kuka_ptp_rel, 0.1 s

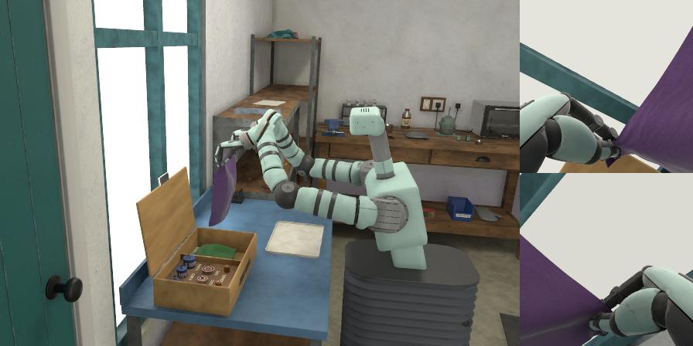R joints 91 42 -16 86 73 -117 69, 694 -196 314, 34 0 -94, 94 1 34, 0, tips 15 36 105, 19 43 106, 2 37 105. L joints 108 23 -36 70 64 -125 83, 693 34 313, 34 22 -92, -94 0 -35, 0, tips 11 -38 105, 20 -42 105, 2 -39 106. Torso joints 132. Base. Camera 290 1589 758, 16 -95 -28, -98 -17 3

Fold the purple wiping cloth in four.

R: PTP_REL {A1 -0.05, A2 -0.01, A3 -0.01, A4 0.00, A5 -0.03, A6 0.05, A7 -0.02}
L: PTP_REL {A1 2.29, A2 2.35, A3 -5.46, A4 0.11, A5 3.56, A6 2.80, A7 1.55}
